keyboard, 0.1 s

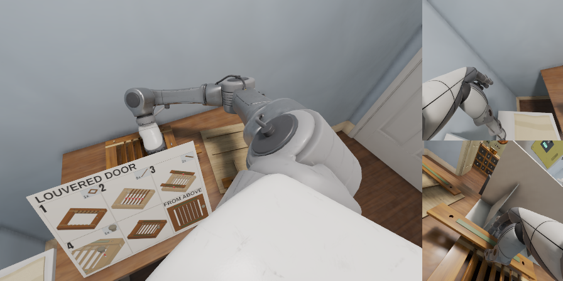R -184 598 415, 2 100 -2, 35 -3 -94, 35, tips 14 25 134, 26 77 135, 7 77 135, -11 46 60. L -605 112 -13, 0 100 0, 81 0 -59, 104, tips 9 10 133, 25 -112 135, 6 -113 135, -11 -113 131. Base. Head -54 50. Camera 690, 0 77 64, 100 0 0

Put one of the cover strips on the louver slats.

R> a19 f1 s8 x15
